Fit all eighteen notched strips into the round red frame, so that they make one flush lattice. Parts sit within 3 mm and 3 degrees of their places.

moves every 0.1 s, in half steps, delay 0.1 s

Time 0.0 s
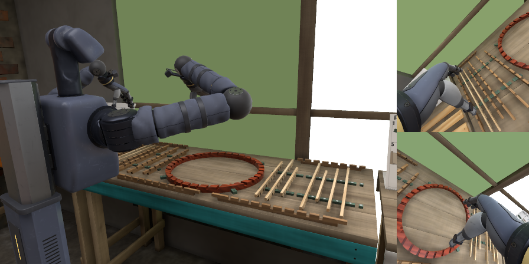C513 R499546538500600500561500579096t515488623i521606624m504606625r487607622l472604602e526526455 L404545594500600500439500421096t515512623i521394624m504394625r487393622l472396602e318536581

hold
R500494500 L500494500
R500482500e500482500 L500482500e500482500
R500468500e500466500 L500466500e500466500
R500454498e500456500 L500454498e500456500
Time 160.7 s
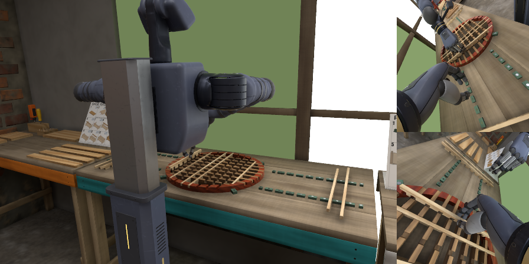C513 R482607582499600497414500551004t515536624i524555626m506555625r490540562l479538555e562524530 L433586619500600500413500550024t514473624i524434626m506434625r491460566l478461559e366522574

R502508500
R500508500
R500510500
R500510500
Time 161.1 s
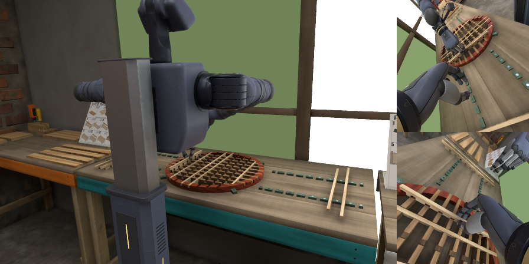C513 R482609582499600497414500551004t515536624i524555626m506555625r490540562l479538555e562526530 L433586619500600500413500550024t514473624i524434626m506434625r491460566l478461559e366522574

R500508500
R500508500
R500508498
R500508498
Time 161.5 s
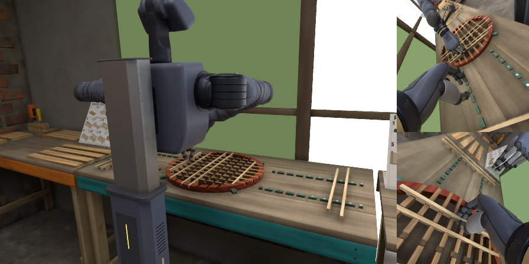C513 R482610582499600497414500551004t515536624i524555626m506555625r490540562l479538555e562527530 L433586619500600500413500550024t514473624i524434626m506434625r491460566l478461559e366522574

hold
R500504498
hold
hold
R500500498t501508497i499496498m500496498
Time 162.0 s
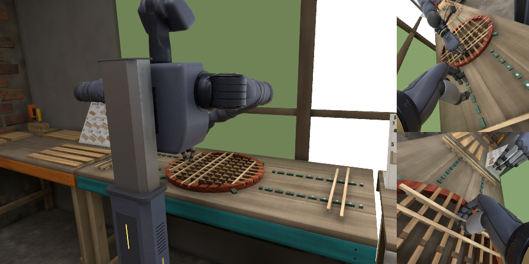C513 R482611582499600497414500551004t515536624i524555626m506555625r490540562l479538555e561528530 L433586619500600500413500550024t514473624i524434626m506434625r491460566l478461559e366522574

Rt500499500i501500500m500499500
R500498498t500499500i500502500m500502500
R500496498t500498500i500503500m500503500
R501490496504498499500t500497500i500505500m500504500
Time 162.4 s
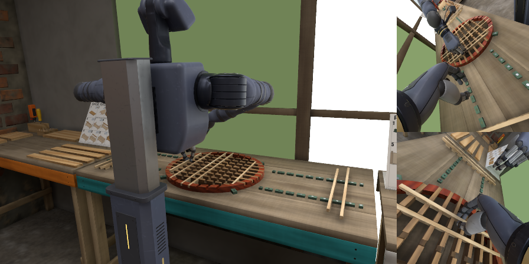C513 R482611582499600497414500551008t515533624i524556625m507557625r490540562l479538555e562527530 L433586619500600500413500550024t514473624i524434626m506434625r491460566l478461559e366522574

R505484495506496497500t500493500i501510500m500508500r500500501l500500501
R513484492504496497500t500495500i500509500r500500502
R519488491t500498500i500506500l500500502e513482494
R517500491i499501500r500500502e513490492
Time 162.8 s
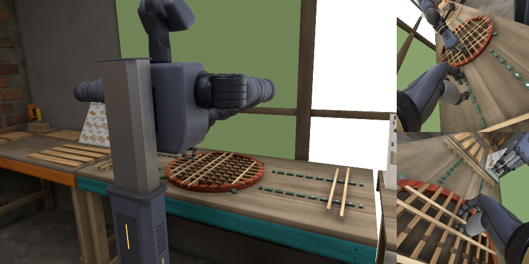C513 R484608580500600500413500549022t515528624i524566625m507565625r490540564l479538556e564524529 L433586619500600500413500550024t514473624i524434626m506434625r491460566l478461559e366522574

R511510494r500500502
R506514497l500501501
R502514500
R500508500r500500501l500501501
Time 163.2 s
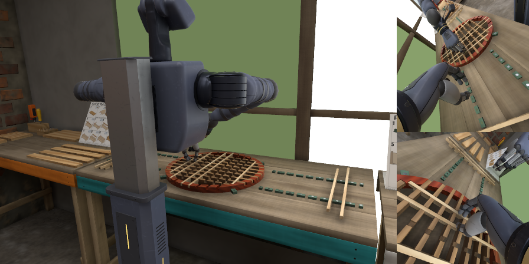C513 R486610579500600500413500549021t515529624i523565625m507565625r490540565l479538558e565525528 L433586619500600500413500550024t514473624i524434626m506434625r491460566l478461559e366522574

R500504498l500500501
R500496500l500500501
R502486500l500500501
R508468497t500499500
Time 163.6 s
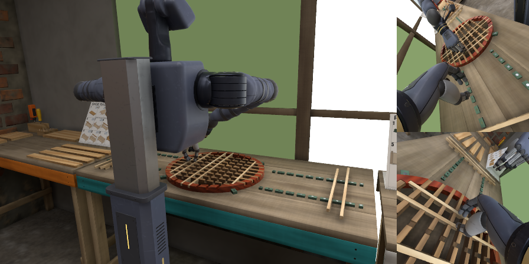C513 R486609579500600500413500549021t515529624i523565625m507565625r490540566l478539559e565524528 L433586619500600500413500550024t514473624i524434626m506434625r491460566l478461559e366522574

R520460487
R554470469e549470466
R585486450e570476445
R600496442
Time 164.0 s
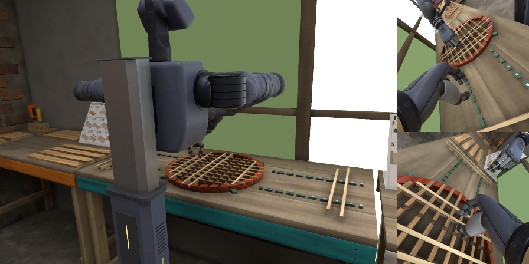C513 R497603573500600500413500549022t515528624i523565625m507565625r490540566l478539559e576518520 L433587619500600500413500550024t514473624i524434626m506434625r491460566l478461559e366522574

R604500439
R604500441e573498410
R602500440e564498405
R602500442e557508398
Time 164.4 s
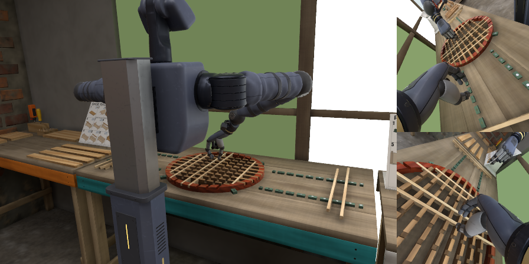C513 R520603560500600501413500549022t515528624i523565625m507565625r490540566l478539559e592518500 L433586619500600500413500550024t514473624i524434626m506434625r491460566l478461559e366522574

R602502440e548508395
R604500439
R604500441
R602500442
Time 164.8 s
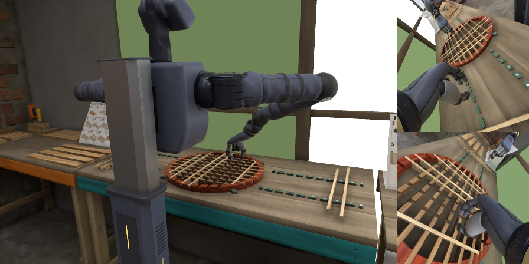C513 R544603547500600500413500549022t515528624i523565625m507565625r490540566l478539559e602520475 L433586619500600500413500550024t514473624i524434626m506434625r491460566l478461559e366522574

R602500442e512504405
R602500442e505498414
R603500444e500500421
R604502441e497498426
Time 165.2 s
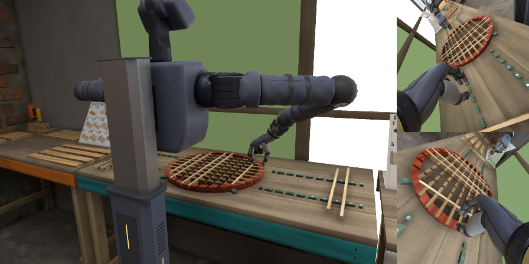C513 R569603532500600500413500549022t515528624i523565625m507565625r490540566l478539559e603521455 L433586619500600500413500550024t514473624i524434626m506434625r491460566l478461559e366522574

R604502441
R602500442
R602500442
R604500441
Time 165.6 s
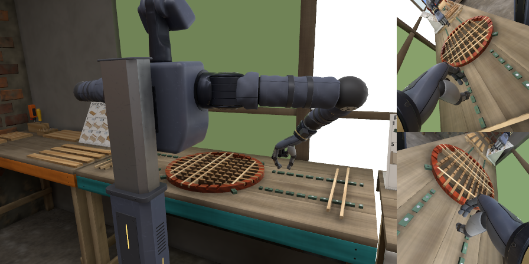C513 R589603520500600500413500549022t515528624i523565625m507565625r490540566l478539559e602521441 L433586619500600500413500550024t514473624i524434626m506434625r491460566l478461559e366522574

R604500441
R602500442e498494486
R600502442
R595502449
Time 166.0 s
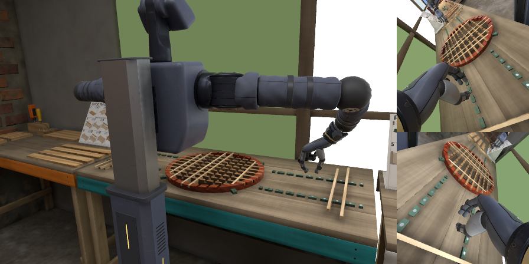C513 R615603506500600500413499549022t515528624i523565625m507565625r490540566l478539559e601521438 L433586619500600500413500550024t514473624i524434626m506434625r491460566l478461559e366522574

R582508455
R552520470
R524530486
R508522497
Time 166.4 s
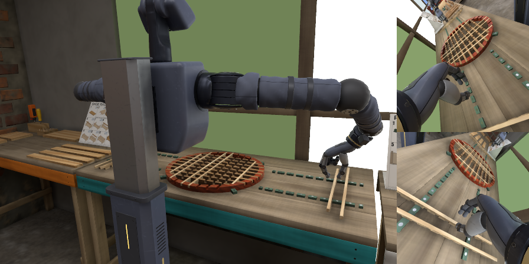C513 R625607500500600500413500549022t515528624i523565625m507565625r490540566l478539559e601523441 L433586619500600500413500550024t514473624i524434626m506434625r491460566l478461559e366522574

R502508500
hold
hold
R498512498t500504500i500496500m500497500
R498526498m500496500
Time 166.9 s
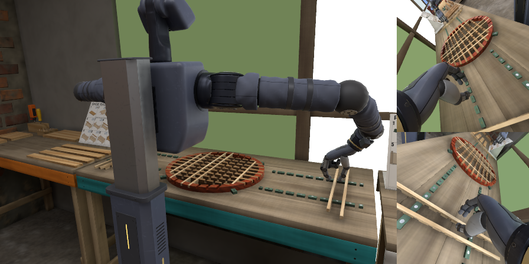C513 R625608500500600500413500549022t515528624i523565625m507565625r490540566l478539559e601524442 L433586619500600500413500550024t514473624i524434626m506434625r491460566l478461559e366522574

R500526500t500504500i500495500m500496500
R500518500t500504500i500495500m500496500
R498510500t500504500i500495500m500496500
Rt500504500i500495500m500496500
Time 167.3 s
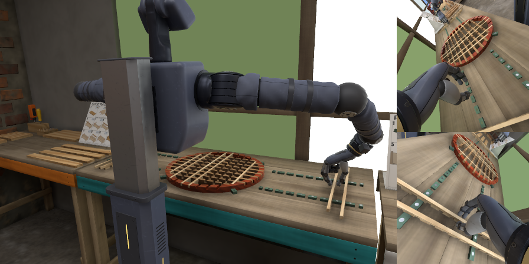C513 R625613500500600500413500549011t515533624i523559625m507560625r490540566l478539559e602526443 L433586619500600500413500550024t514473624i524434626m506434625r491460566l478461559e366522574

Rt500504500i500495500m500495500
Rt500499500i500499500m500495500
Rt500501500i500498499m499500500
Rt501508498i499496499m499499499r500500499
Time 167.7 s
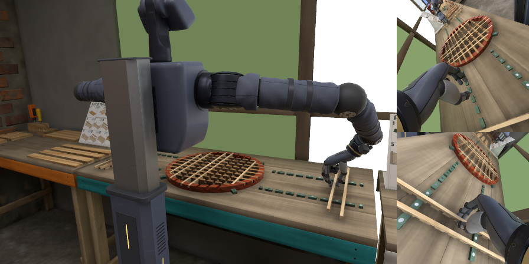C513 R625613500500600500413500549007t515533625i524556626m507555625r490540566l478539559e602525443 L433586619500600500413500550024t514473624i524434626m506434625r491460566l478461559e366522574

Rt501516495i499493497m499496497r500500497l501501498
Rt502519493i498491496m500493496l501501497
Rl501500497
Rt502516494r500500499l501499498
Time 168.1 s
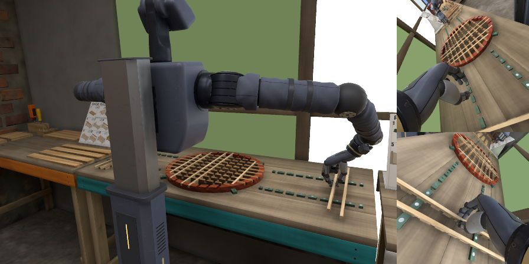C513 R625613500500600500413500549004t515537624i524556625m506556625r490540563l479539557e602525443 L433586619500600500413500550024t514473624i524434626m506434625r491460566l478461559e366522574

Ri498490497m499493497l501499498
Rl501499498
hold
hold
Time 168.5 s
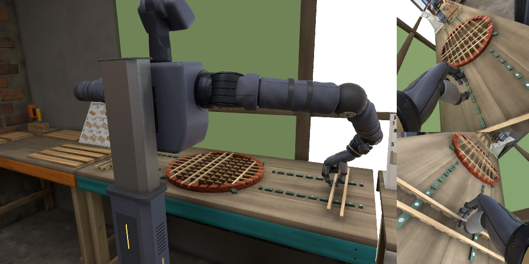C513 R625613500500600500413500549004t515537624i524556626m506556625r490540563l480538555e602526443 L433586619500600500413500550024t514473624i524434626m506434625r491460566l478461559e366522574

hold
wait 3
R500474500
R496448503
R476434514
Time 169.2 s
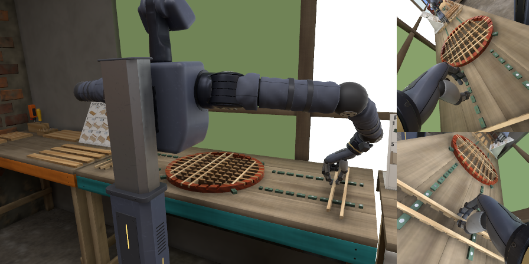C513 R625608500500600500413500549004t515537624i524555626m506556625r490540563l480538554e601524441 L433586619500600500413500550024t514473624i524434626m506434625r491460566l478461559e366522574

R451436526
R426458542e497480478
R405486555e499488496
R398500560e504496510
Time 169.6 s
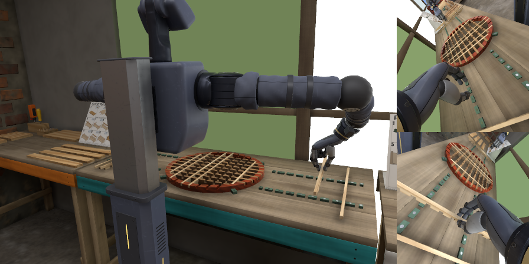C513 R609599509501600500413501549004t515537624i524555626m506556625r490540563l480538554e600520436 L433586619500600500413500550024t514473624i524434626m506434625r491460566l478461559e366522574

R396502559498500502500
R398500558
R398498558
R398500558
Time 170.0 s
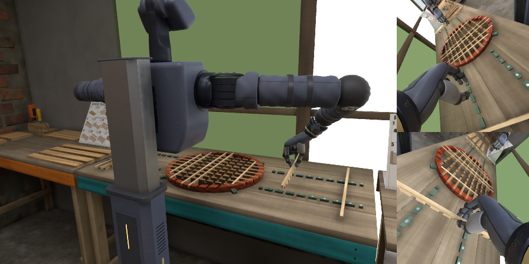C513 R583599524500600499413501549004t515537624i524555626m506556625r490540563l480538554e602520442 L433586619500600500413500550024t514473624i524434626m506434625r491460566l478461559e366522574

R398500558e509500559
R398500558e508492567
R398498558
R396500559
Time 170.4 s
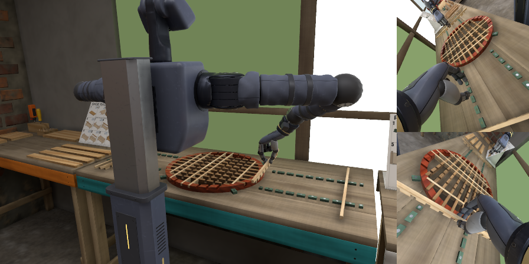C513 R563599535500600499413501549004t515537624i524555626m506556625r490540563l480538554e603520457 L433586619500600500413500550024t514473624i524434626m506434625r491460566l478461559e366522574

R398500558498500502500
R407504553e492494590
R420510547
R450522528
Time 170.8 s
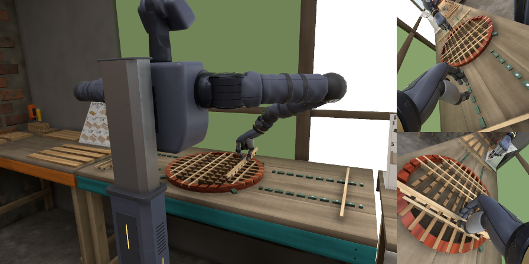C513 R541601548499600498413500549004t515537624i524555626m506556625r490540563l480538554e601519477 L433586619500600500413500550024t514473624i524434626m506434625r491460566l478461559e366522574

R481534509
R498524500
hold
R502500500
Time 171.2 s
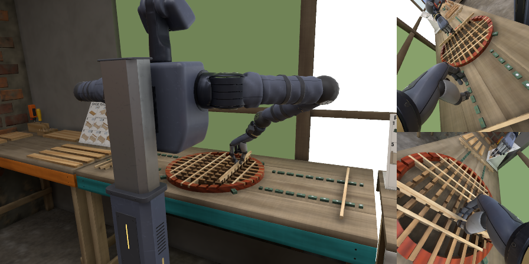C513 R540605548499600498413500549004t515537624i524555626m506556625r490540563l480538554e600522480 L433586619500600500413500550024t514473624i524434626m506434625r491460566l478461559e366522574

hold
R500500500
R500502500500502500500
R500506500
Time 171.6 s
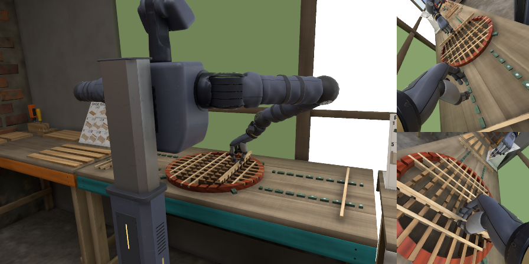C513 R540605549499600498413500550004t515537624i524555626m506556625r490540563l480538554e601522480 L433586619500600500413500550024t514473624i524434626m506434625r491460566l478461559e366522574

R500506500500502500500
R500506502498502500500
R498508500498502500500
R500510500
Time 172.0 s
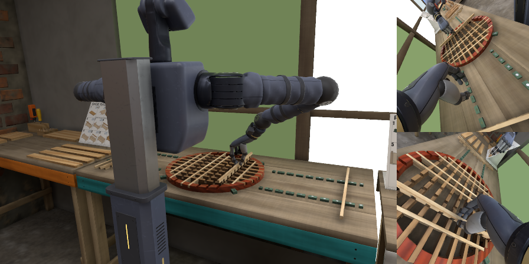C513 R540607549499600497414500551004t515537624i524555626m506556625r490540563l480538554e600523481 L433586619500600500413500550024t514473624i524434626m506434625r491460566l478461559e366522574

R500512500
R500510500
R500510500
R500510500
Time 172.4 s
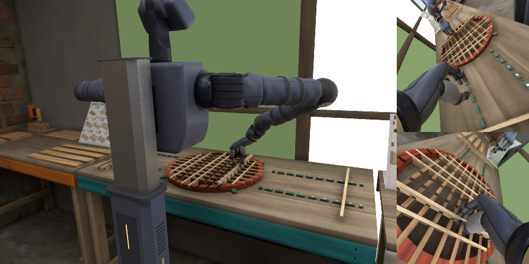C513 R540609549499600497414500551004t515537624i524555626m506556625r490540563l480538554e600524481 L433586619500600500413500550024t514473624i524434626m506434625r491460566l478461559e366522574

R500510500
R500510498
hold
hold
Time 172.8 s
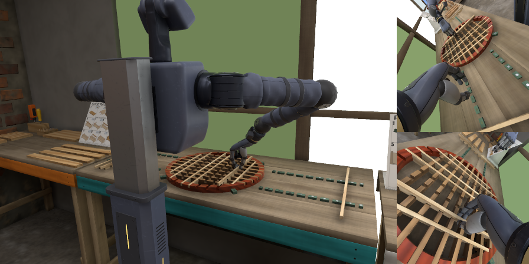C513 R540611549499600497414500551004t515536624i524555626m506556625r490540563l480538554e600525481 L433586619500600500413500550024t514473624i524434626m506434625r491460566l478461559e366522574

hold
hold
Rt501508497i499495498m500496498l499500500
R500498500t501500500i501500500m500499500l500500499
Rt500499500i500502500m500502500l501500500
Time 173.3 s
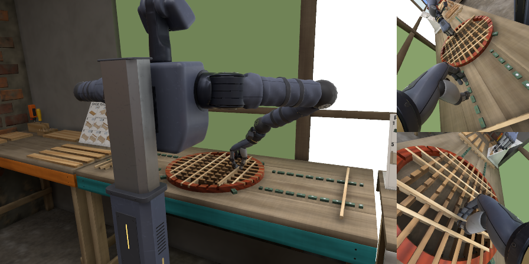C513 R540611549499600497414500551005t515535624i524555626m506556625r490540563l479538554e600525481 L433586619500600500413500550024t514473624i524434626m506434625r491460566l478461559e366522574

R500496500t500498500i500503500m500503500l501500500
R500490498504498499500t500497500i500504500m500504500
R503484495506496497500t500493500i500510500m500507500r500500501l500500501
R513484492t500495500i500508500r500500502l500500502
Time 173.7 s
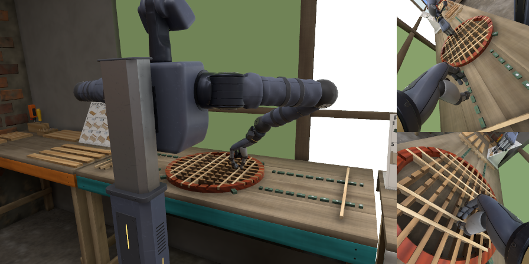C513 R540609548500600499413500550014t515531624i524560626m506561625r490540563l479538555e600524480 L433586619500600500413500550024t514473624i524434626m506434625r491460566l478461559e366522574

R519490489l500501504
R517500491502500500500i500501500m500502500r500500502
R511512492l500501503e501500494
R506516497
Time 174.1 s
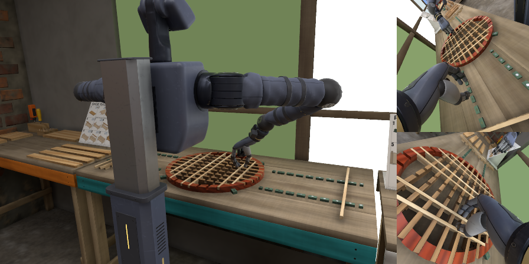C513 R544609546500600500413500550022t515528624i524565626m506565625r490540565l479539558e601524477 L433586619500600500413500550024t514473624i524434626m506434625r491460566l478461559e366522574

R500512500
R498508500
R500504500
R502496498i500501500
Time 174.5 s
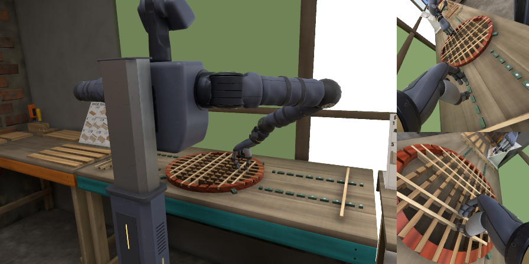C513 R544610547500600500413500550022t515528624i524564625m506565625r490540566l479539559e601524477 L433586619500600500413500550024t514473624i524434626m506434625r491460566l478461559e366522574

R502486498
R506470497
R519460489
R550470470
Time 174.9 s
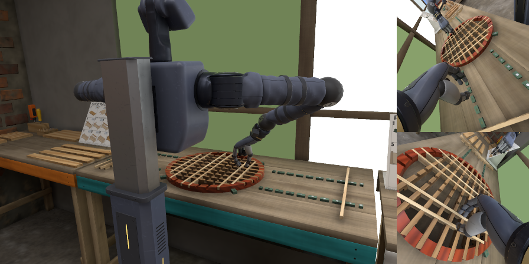C513 R546604545500600500413500550022t515528624i524565625m506565625r490540566l479539559e602522473 L433586619500600500413500550024t514473624i524434626m506434625r491460566l478461559e366522574

R582486453e510496420
R599496444e505496416
R602500442e500500421
R600500442e497498426
